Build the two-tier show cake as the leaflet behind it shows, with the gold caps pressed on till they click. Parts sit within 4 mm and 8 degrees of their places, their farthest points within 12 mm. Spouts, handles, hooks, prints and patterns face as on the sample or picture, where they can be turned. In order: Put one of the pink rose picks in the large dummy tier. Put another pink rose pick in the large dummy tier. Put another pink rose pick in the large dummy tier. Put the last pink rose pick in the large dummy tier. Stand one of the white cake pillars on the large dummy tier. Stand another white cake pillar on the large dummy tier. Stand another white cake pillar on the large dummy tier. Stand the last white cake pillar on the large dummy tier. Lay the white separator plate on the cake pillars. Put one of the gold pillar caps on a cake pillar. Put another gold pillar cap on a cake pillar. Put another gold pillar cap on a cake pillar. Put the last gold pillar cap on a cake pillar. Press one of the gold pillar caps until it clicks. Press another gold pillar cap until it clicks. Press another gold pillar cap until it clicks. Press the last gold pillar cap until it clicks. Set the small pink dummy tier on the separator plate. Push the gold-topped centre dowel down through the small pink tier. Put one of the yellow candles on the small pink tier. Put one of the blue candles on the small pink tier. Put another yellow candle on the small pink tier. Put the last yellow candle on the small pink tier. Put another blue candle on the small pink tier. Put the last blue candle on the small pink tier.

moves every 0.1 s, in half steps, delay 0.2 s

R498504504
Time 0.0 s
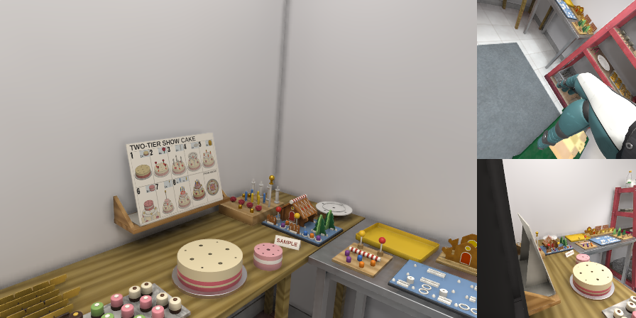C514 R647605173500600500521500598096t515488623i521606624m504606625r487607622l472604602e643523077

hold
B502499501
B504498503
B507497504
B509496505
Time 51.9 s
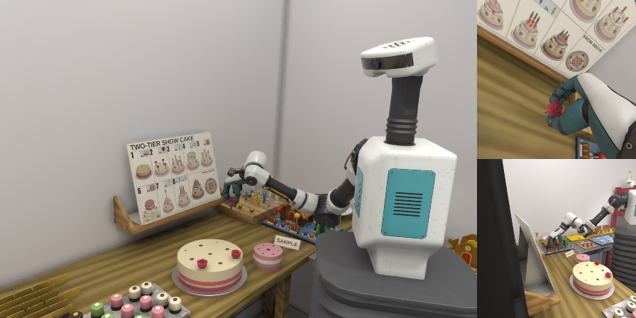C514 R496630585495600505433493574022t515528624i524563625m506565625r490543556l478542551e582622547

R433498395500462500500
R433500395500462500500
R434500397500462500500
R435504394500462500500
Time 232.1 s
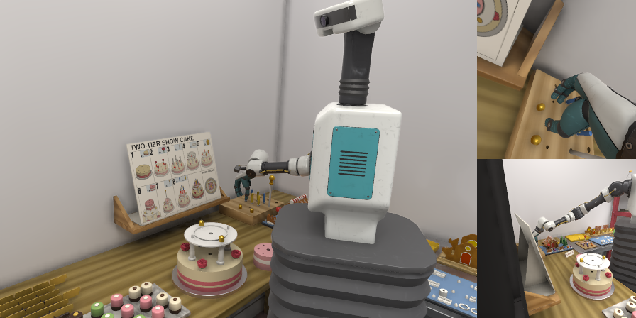C514 R510645647503600503444499583037t515521624i524573625m506573625r490540566l479539559e582581566

R502510487
R506496491501502502500
hold
hold
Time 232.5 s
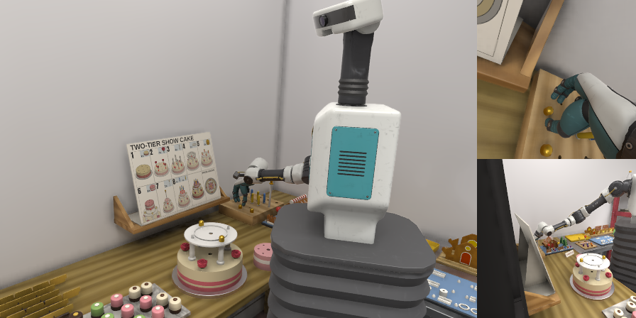C514 R507652647499600503446497584037t515521624i524573625m506573625r490540566l479539559e576587562

R506510491t500505500i500495500m500496500
R509522492
R508528490t500505500i500495500m500496500
R509518492t500505500i500495500m500495500
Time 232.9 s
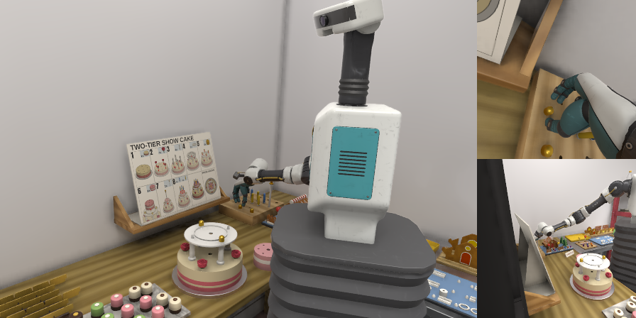C514 R507653647498600503446497584033t515523624i524571625m506571625r490540566l479539559e575588562

Rt500504500i500495500
Rt500504500i500495500m500495500
R509498492t500505500i500494500m500495500
Rt500505500i500495500
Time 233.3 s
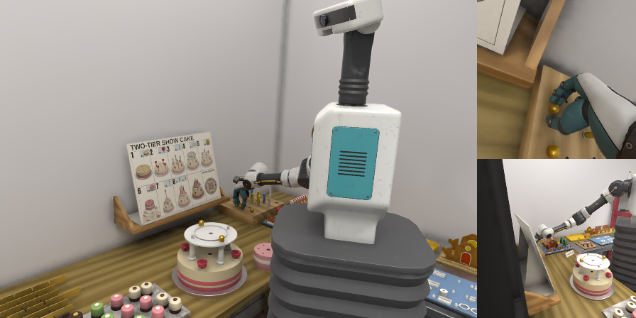C514 R507657647498600503446497584023t515527625i524564626m506566625r490540566l479539559e572590560

Rt500506500i500494500m500495500
Rt500507499i500494499m500495500
Rt500507499i500494500m500495500
Rt500502499i500494500m500498500
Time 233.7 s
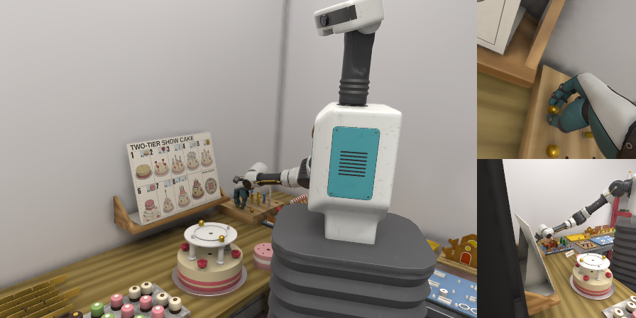C514 R507657647498600502446497584014t515530625i524558626m506560625r490540566l479539559e572590560

Rt501506498i499499499m500499499
R513490487503498501500t501511497i499498498m500497498r500501498l500500498
R519474477504496502500t502515496i498497498m499496498r500500497
R523464458507492503500i499495498m499495498l501500497
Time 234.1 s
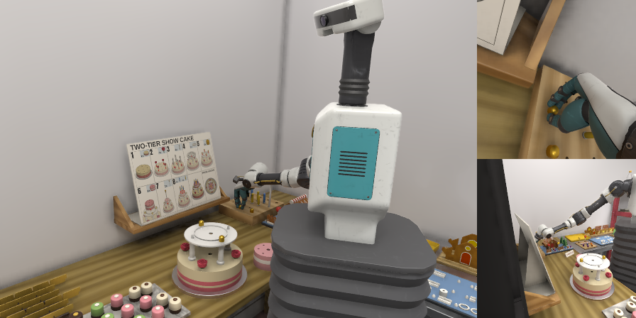C514 R507657647498600502446497584011t514531625i524555626m506558625r490540566l479539559e572590560

R523464434508488502500t501511497r500500497
R522472414508486502500i499493497m500494497r500500497l501501498
R510474398509482504500r500500497l501501498
R498474386509478504500
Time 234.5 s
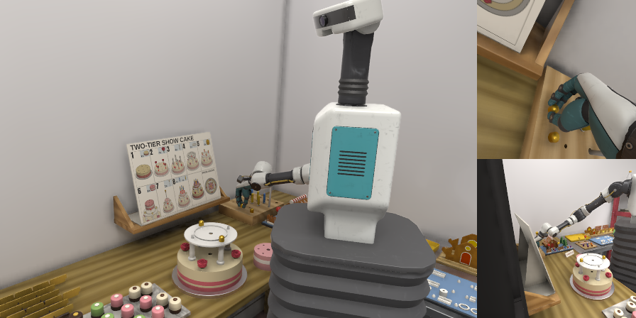C514 R510653639497600506441493580009t515534624i524556626m506559625r490540562l479539556e586585562

R483472381508474502500m500495498r500500497l500500498
R474470382507474500500
R463466387507472500500t502511497r500501497l500500498
R458466390507470500500
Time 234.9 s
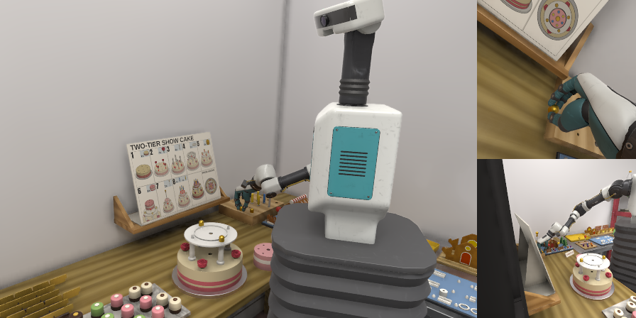C514 R508648619493599511430487570008t514533624i524555625m506558625r490540559l479540554e599575565

R454464395504468500500
R449464395504468500500r499501499l500501499
R446464397503466498500
R442464397503464498500
